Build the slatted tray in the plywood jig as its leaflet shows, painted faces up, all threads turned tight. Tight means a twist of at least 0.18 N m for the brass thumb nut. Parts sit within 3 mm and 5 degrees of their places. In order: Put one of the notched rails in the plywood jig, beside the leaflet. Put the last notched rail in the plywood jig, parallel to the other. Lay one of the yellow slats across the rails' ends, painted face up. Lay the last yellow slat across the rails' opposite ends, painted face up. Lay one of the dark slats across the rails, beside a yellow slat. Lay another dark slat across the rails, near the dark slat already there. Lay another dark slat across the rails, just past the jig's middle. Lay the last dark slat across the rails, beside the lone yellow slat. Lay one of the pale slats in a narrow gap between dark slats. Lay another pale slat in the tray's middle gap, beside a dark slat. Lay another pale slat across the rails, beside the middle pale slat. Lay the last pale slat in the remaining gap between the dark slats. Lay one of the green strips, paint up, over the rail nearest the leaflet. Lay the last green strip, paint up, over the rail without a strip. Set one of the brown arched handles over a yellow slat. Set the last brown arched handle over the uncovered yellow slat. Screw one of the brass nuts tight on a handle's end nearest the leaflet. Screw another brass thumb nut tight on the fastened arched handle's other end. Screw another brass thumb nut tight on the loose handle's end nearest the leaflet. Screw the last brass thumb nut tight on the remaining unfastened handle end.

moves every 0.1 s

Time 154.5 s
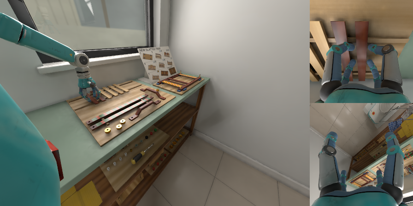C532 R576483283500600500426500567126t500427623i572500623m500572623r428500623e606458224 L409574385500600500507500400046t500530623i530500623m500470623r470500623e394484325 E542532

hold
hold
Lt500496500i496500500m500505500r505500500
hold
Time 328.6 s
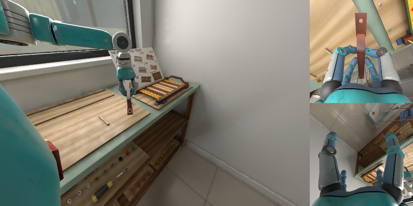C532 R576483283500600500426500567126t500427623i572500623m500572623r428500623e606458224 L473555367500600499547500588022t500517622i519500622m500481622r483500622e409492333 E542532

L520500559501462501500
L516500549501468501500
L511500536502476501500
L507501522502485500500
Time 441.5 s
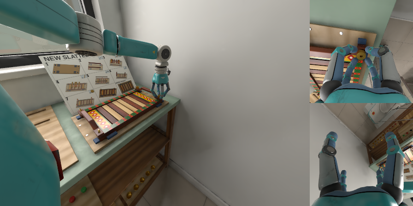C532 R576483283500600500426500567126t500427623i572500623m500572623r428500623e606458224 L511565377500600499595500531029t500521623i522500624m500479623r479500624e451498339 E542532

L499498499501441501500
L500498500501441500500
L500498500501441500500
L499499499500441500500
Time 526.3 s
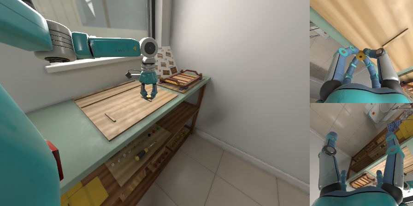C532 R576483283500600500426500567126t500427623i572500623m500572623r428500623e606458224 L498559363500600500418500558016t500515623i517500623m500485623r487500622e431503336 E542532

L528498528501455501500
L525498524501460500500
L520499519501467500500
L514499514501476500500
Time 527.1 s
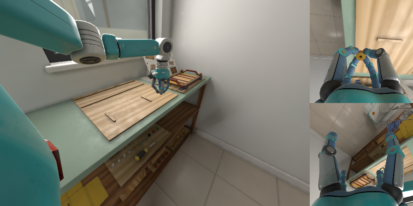C532 R576483283500600500426500567126t500427623i572500623m500572623r428500623e606458224 L512559377499600500401499486016t500515623i517500623m500485623r487500622e451503336 E542532

Lm499525485
Lm499525485r519499489
Li478499488m499525485r519499489 B502500500
Li478499488m498525485r519499489 B511500500
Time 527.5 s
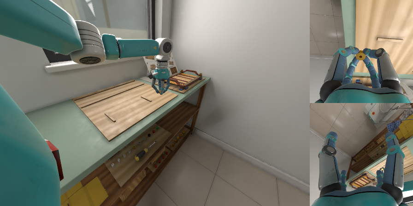C532 R576483283500600500426500567126t500427623i572500623m500572623r428500623e606458224 L512559377499600500401499487016t500515623i517500623m500485623r487500622e451503337 E542532

Li478499488m498525485r519499489 B524500500
Lm498525485r518499489 B536500500
L502501502499500500500i478499488m498525485 B546500500
L501499501i478499488m498525485 B555500500
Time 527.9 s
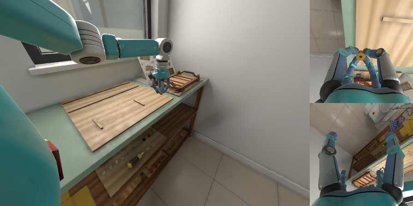C532 R576483283500600500426500567126t500427623i572500623m500572623r428500623e604458222 L512559376500600500401500487016t500515623i517500623m500485623r487500622e449503334 E542532

Li478499488m498525485r518499490 B561500500
Li478499488m498525485r518499490 B564500500
Li478499488m498525485r518499490 B564500500
Li478499488m498525485r518499490 B561500500
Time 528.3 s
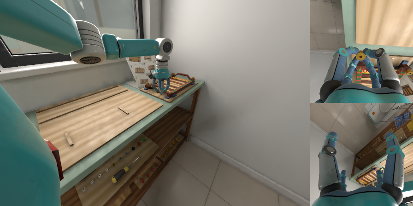C532 R576483283500600500426500567126t500427623i572500623m500572623r428500623e603458221 L512559377500600499401499487016t500515623i517500623m500485623r487500623e449503334 E542532

Li478499488m498525485r518499490 B555500500
Li478499488m498525485r518499490 B547500500
Lt499482490i478499488m498525485r518499490 B537500500
Li478499488m498525485r518499490 B525500500
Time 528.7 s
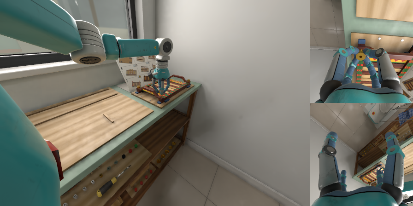C532 R576484283500600500426500567126t500427623i572500623m500572623r428500623e604458222 L512559376499600499401499487016t500515623i517500623m500485623r487500623e450503335 E542532

Li478499488m498525485r518499490 B512500500
Li478499488m498525485r518499490
Li478499488m497525485r518499490
Li478499488m497525485r518499490
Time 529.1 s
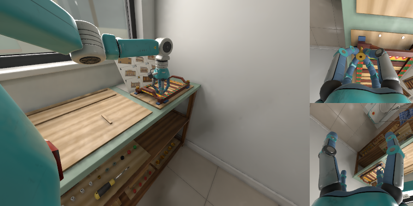C532 R576483283501600500426500567126t500427623i572500623m500572623r428500623e606458224 L512559377500600500401500487016t500515623i517500623m500485623r487500623e451503337 E542532

Li478499488m497525485r518499490
Li478499488m497525485r518499490
Li478499488m497525485r518499490
Li478499488m497525485r518499490
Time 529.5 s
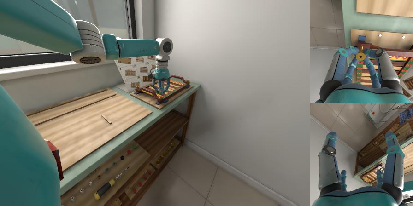C532 R576483283500600500426500567126t500427623i572500623m500572623r428500623e606458224 L512559377500600500401500487016t500515623i517500623m500485623r487500623e451503337 E542532

Li478499488m497525485r518499490
Li478499488m497525485r518499490
Li478499488m497525485r518499490
L499500499i478499488m497525485r518499490
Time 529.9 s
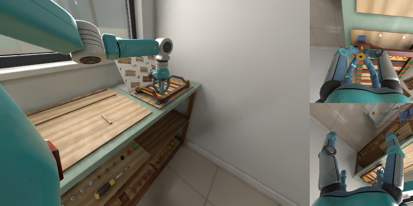C532 R576483283500600500426500567126t500427623i572500623m500572623r428500623e606458224 L512559377500600500401500487016t500515623i517500623m500485623r487500623e451503336 E542532

L500501500i478499488m497525485r518499490
L500504500i478499488m497525485r518499490
L500504500501500499500i478499488m497525485r518499490
Lt499482489i478499488m497525484r518499490
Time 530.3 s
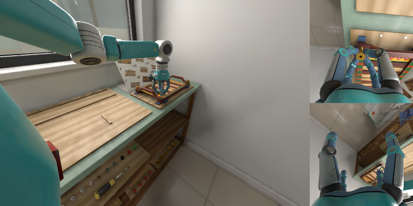C532 R576483283500600500426500567126t500427623i572500623m500572623r428500623e606458224 L512561377500600500401500487016t500515623i517500623m500485623r487500623e451504336 E542532

L499499499t499482489i478499488m497525484r518499490
Lt499482489i478499488m497525484r518498490
Lt499482489i479499488m496525484r518498490
L499499499t499482489i479498488m496525484r518498490
L498501499t499482489i479498488m496525484r518498490
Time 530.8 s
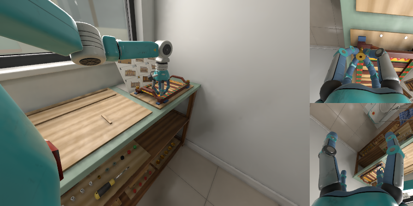C532 R576483283500600500426500567126t500427623i572500623m500572623r428500623e606458224 L512561377500600500401500487016t500514623i517500623m500485623r487500623e451504336 E542532

L497503499t499482489i479498488m496525484r518498490
L497503499t499482489i479498488m496525484r518498490
L499503499t499482489i479498488m496525484r518498490
L500502500t499482489i479498488m496525484r518498490
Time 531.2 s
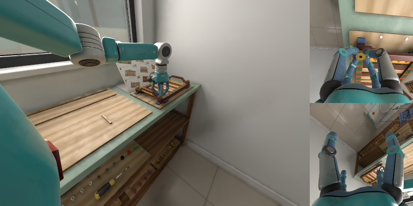C532 R576483283500600500426500567126t500427623i572500623m500572623r428500623e606458224 L511563377500600500401500487016t500514623i517500623m500485623r487500623e451505336 E542532

L499501499t499482489i479498488m496525484r518498490
L498499499t499482489i479498488m496525484r518498490
L498499498t499482489i479498488m496525484r518498490
Lt499482489i479498488m496525484r518498490
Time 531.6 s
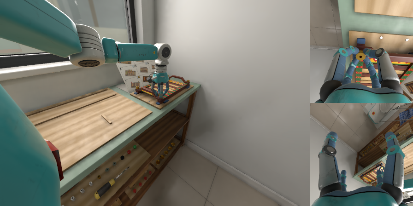C532 R576483283500600500426500567126t500427623i572500623m500572623r428500623e606458224 L511564377500600500401501487016t500514623i517500623m500485623r487500623e450505336 E542532

L500499498t499482489i479498488m496525484r518498490
L501499499t499482489i479498488m496525484r518498490
Lt499482489i479498488m496525484r518498490
L500499500t499482489i479498488m496525484r518498490
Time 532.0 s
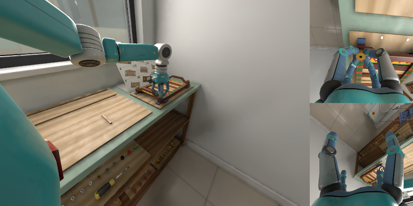C532 R576483283500600500426500567126t500427623i572500623m500572623r428500623e606458224 L511564377500600500401500487016t500514623i517500623m500485623r487500623e451505336 E542532

L499500500t499482489i479498488m496526484r518498490
L499502499t499482489i479498488m496526484r518498490
L499503499t499482490i479498489m496526484r518498490
L499502499t499482490i479498489m496526484r518498490
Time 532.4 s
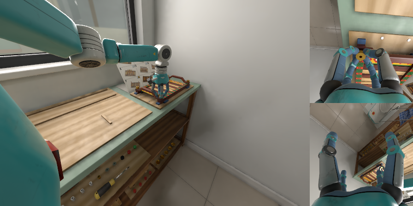C532 R576483283500600500426500567126t500427623i572500623m500572623r428500623e606458224 L511565377500600500401500487016t500514623i517500623m500485623r487500623e451506335 E542532

L499501499t499482490i479498489m496526484r518498490
Lt499482489i479498488m496526484r518498490
Lt499482490i480498489m496526484r518498490
Lt499482490i480498489m496526484r519498490
L499499499500502500500t499482490i480498489m496526484r519498490
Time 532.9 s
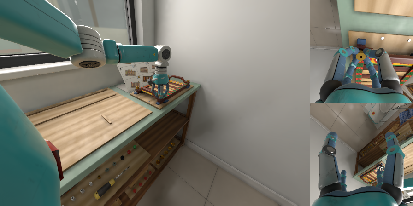C532 R576483283500600500426500567126t500427623i572500623m500572623r428500623e606458224 L511565377500600500401501487016t500514623i516500623m500485623r486500623e451506335 E542532

L499499499500512500500t499482490i480498489m496526484r519498490
L499499499500524500500t499482489i480498488m496526483r519498489
L499499499499539500500t499482489i480498489m495526484r519498489
L499499499499551500500t499482489i480498489m495526484r519498489
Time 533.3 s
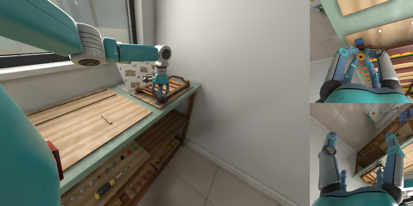C532 R576483283500600500426500567126t500427623i572500623m500572623r428500623e606458224 L511565377501600500405501530016t500514623i516500623m500485623r486500623e451505336 E542532

L500499499500557500500t499482489i480498489m495526484r519498489
L500499499500558500500t499482489i480498489m495526483r519498489
L500499499500559500500t499482489i480498489m495526483r519498489
L500499499499559500500t499482489i480498489m495526483r519498489
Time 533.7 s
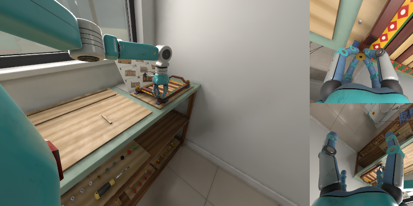C532 R576483283500600500426500567126t500427623i572500623m500572623r428500623e606458224 L512566377500600500460500592016t500514623i516500623m500485623r486500623e451502337 E542532

L499499498499558500500t499482489i481498489m495526483r519498489
L499499498500557499500t499482489i481498489m495526483r519498489
L499499498500558499500t499482489i481498489m495526483r519498489
L499499498499558500500t499482489i481498489m495526483r519498489
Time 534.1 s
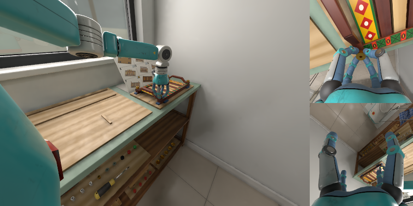C532 R576483283500600500426500567126t500427623i572500623m500572623r428500623e606458224 L512566376500600500543500590016t500515623i517500623m500485623r487500623e451500338 E542532

L499499499499558500500t499482489i481498490m495525484r519498489
L499499499499558500500t499482489i481498490m495525484r519498489
L499499498500558499500t499482489i481498489m495526483r519498489e498501500
L499499498500558499500t499482489i481498489m495526483r519498489
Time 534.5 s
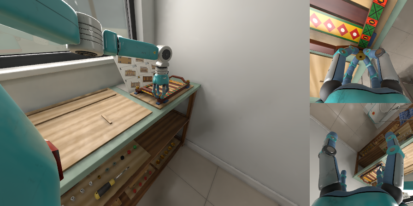C532 R576483283500600500426500567126t500427623i572500623m500572623r428500623e606458224 L512566376500600500596500527016t500515623i517500623m500485623r487500623e451498338 E542532

L499499499499558500500t499482489i480498489m495526483r519498489
L499498499499558500500t499482490i480498490m495526484r518498490
L499498499499558499500t499482490i481498490m495526484r518498490
L499499499500558499500t499482489i480498489m495526483r518498489
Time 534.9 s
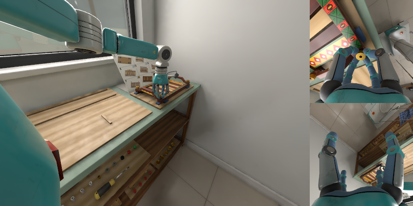C532 R576483283500600500426500567126t500427623i572500623m500572623r428500623e606458224 L511566376500600500584500445016t500515623i517500623m500485623r487500623e451497339 E542532

L499499499500558499500t499482489i480498489m495526483r519498489
L499499499499558500500t499482489i480498489m495526483r518498489
L499499499499558500500t499482490i480497490m495526484r518498490
L499499499499558500500t499482490i480497490m495526484r518497490
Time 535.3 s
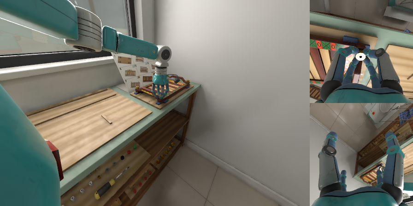C532 R576483283500600500426500567126t500427623i572500623m500572623r428500623e606458224 L511566376500600500514500401016t500514623i517500623m500485623r487500623e451495340 E542532

L499498499499558500500t499482489i481497489m495526483r518497489
L499499500499558500500t499482489i481497489m495526483r518497489
L499499499499558499500t499482489i481497489m495526483r519497489
L499498499500555499500t499482489i481497490m495526483r519497489
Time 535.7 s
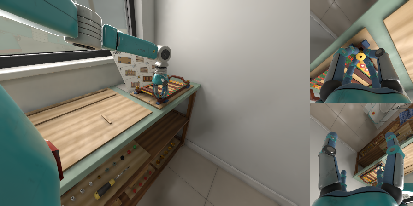C532 R576483283500600500426500567126t500427623i572500623m500572623r428500623e606458224 L511566376500600500443500418016t500514623i517500623m500485623r487500623e451493340 E542532

L499499499500535500500t499482489i481497490m495526483r519497489
Lt499482489i481497490m495526483r519497489
L499498499500502500500t499482489i481497490m495526483r519497489
Lt499483489i481497490m495526483r518497489
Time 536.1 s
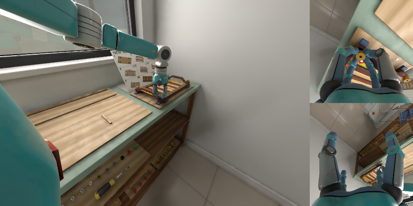C532 R576483283500600500426500567126t500427623i572500623m500572623r428500623e606458224 L511566377500600500420500439016t500514623i517500623m500485623r487500623e451493340 E542532

Lt499482489i481497490m495526483r519497489
Lt499486492i486498493m496521488r514498492
L499499499500497500500t500495498i495499498m498507497r505499498
L499499498500493500500t500501500i501500500m500499500r499500500
L499498498500484501500t500502500i502500500m500498500r498500500
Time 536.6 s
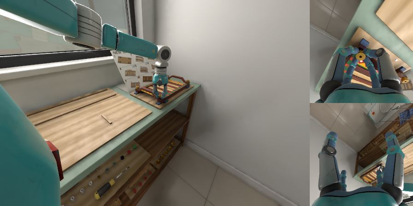C532 R576483283500600500426500567126t500427623i572500623m500572623r428500623e606458224 L511566377500600500422501437018t500515623i518500623m500484623r486500623e451493340 E542532

L499499499500474501500t500503500i503500500m500497500r497500500
L500498499500460500500t500504500i504500500m500497500r497500500
L500498499501448500500t500504500i504500500m500496499r494500500
L500497499501442500500t500503500i502500500r495500500
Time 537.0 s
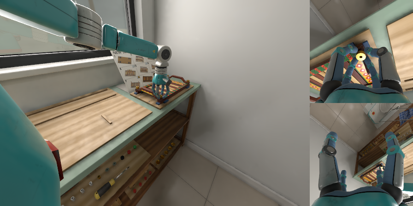C532 R576483283500600500426500567126t500427623i572500623m500572623r428500623e606458224 L511566376500600500469500405026t500519623i522500623m500480624r482500623e451494340 E542532

L500497499501441500500t500502500m500498500r497500500e500505499
L500497500501441500500i499500500
L500498499501442500500
L500498499500441500500
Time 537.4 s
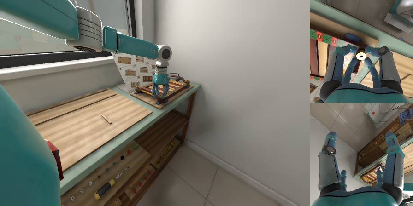C532 R576483283500600500426500567126t500427623i572500623m500572623r428500623e606458224 L511565376500600500552500415030t500521623i522500623m500478623r479500623e451495340 E542532

L500498499500441500500m500501500
L499498499501441500500
L499498499501441501500
L499498500501441500500
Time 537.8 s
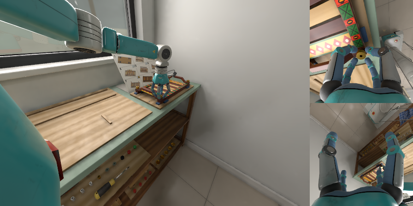C532 R576483283500600500426500567126t500427623i572500623m500572623r428500623e606458224 L511565376500600500599500485030t500521623i521500623m500478623r479500623e451496339 E542532

L500498499501442500500
L500499499500442500500e500508497
L500499499500441500500
L499499499501441501500
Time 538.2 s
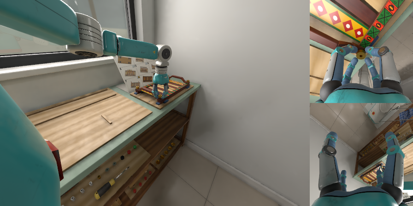C532 R576483283500600500426500567126t500427623i572500623m500572623r428500623e606458224 L511565376500600499575500566029t500521623i521500623m500478623r479500623e451499338 E542532

L499498500501441501500
L500498499501441500500
L500499499501441500500
L499499499500441500500
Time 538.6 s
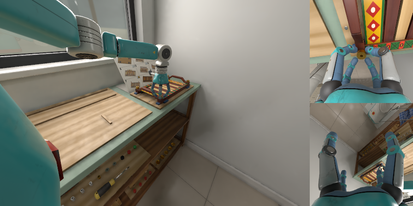C532 R576483283500600500426500567126t500427623i572500623m500572623r428500623e606458224 L512565376500600500499500600029t500521623i521500623m500479623r479500623e450500338 E542532

L499498499500441500500
L500498500501441501500
L500499499501441501500
L499499499501441500500
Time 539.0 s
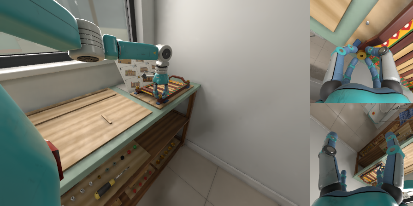C532 R576483283500600500426500567126t500427623i572500623m500572623r428500623e606458224 L512565376500600500423500564029t500521623i521500623m500479623r479500623e451502337 E542532

L499498499501441500500
L499498500500441500500e502509496
L500499499500445500500
L499499499500465500500
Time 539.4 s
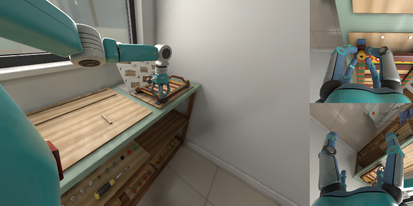C532 R576483283500600500426500567126t500427623i572500623m500572623r428500623e606458224 L511565376500600500400500493029t500521623i521500623m500479623r479500623e451506335 E542532

hold
hold
hold
L500499499500501500500t500495500i495500500m500506500r505500500
L500499499500502500500
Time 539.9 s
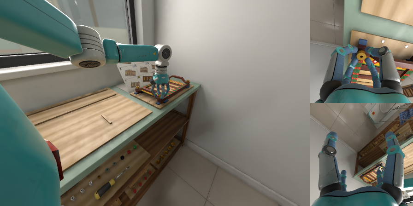C532 R576483283500600500426500567126t500427623i572500623m500572623r428500623e606458224 L511565376500600500404500473029t500521623i521500623m500479623r479500623e451506335 E542532

L500498499500503500500t500495500i495500500m500506500r505500500
L499498500500506500500t500495500i495500500m500506500r506500500
L499498500500514500500t500499500i495500500m500501499r501500499
L500499499500523500500t500499500i499500500m500503499r503500499
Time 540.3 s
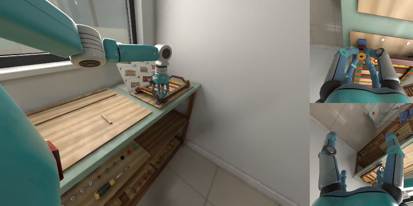C532 R576483283500600500426500567126t500427623i572500623m500572623r428500623e606458224 L511565376500600500401500485020t500516624i516500624m500483625r483500624e451505336 E542532

L500499499500537500500t500491495i487500493m500516492r514500493
L499499499500548499500t500482490i477500485m500526484r526500485
L499499499500553499500t500477485i470500478m500532477r532500477
L499498499500555500500t500478486r531500478
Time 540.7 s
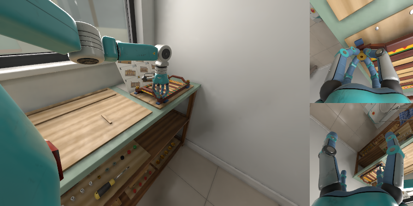C532 R576483283500600500426500567126t500427623i572500623m500572623r428500623e606458224 L511565376500600500412500547016t500515623i514500622m500485623r484500623e450503336 E542532

L500498499499555500500i472500480m500531478
L500498499499555500500
L500498499500555499500
L500498499500555499500
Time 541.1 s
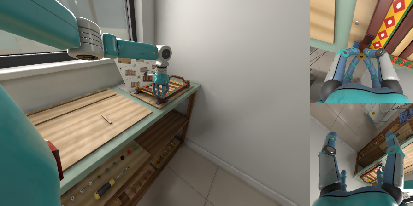C532 R576483283500600500426500567126t500427623i572500623m500572623r428500623e606458224 L511565376500600500473500596016t500515623i514500622m500485623r485500623e450501338 E542532

L500498499499555500500
L500498499499555500500
L500498499500555500500
L500498498500555499500
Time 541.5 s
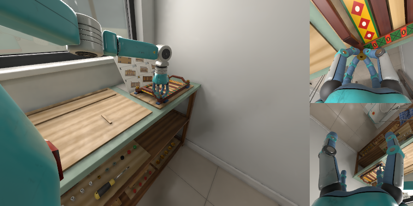C532 R576483283500600500426500567126t500427623i572500623m500572623r428500623e606458224 L511565376500600500551500586016t500515623i514500622m500485623r485500623e451498338 E542532

L500498498499555499500t500481488i474500482m500528481r528500482
L500498498499555500500t500479486i472500479m500531478r530500479
L500498498500555500500e501500500
L499498498500555500500
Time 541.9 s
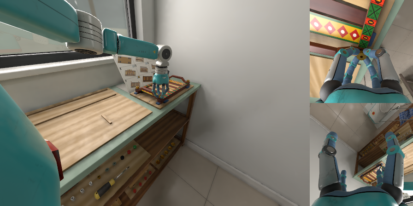C532 R576483283500600500426500567126t500427623i572500623m500572623r428500623e606458224 L511565376500600500597500522016t500514622i514500622m500485623r485500623e451497339 E542532

L499498498499554499500t500479487i472500480
L499498498499555500500
L499498498499555500500
L499498498499555500500
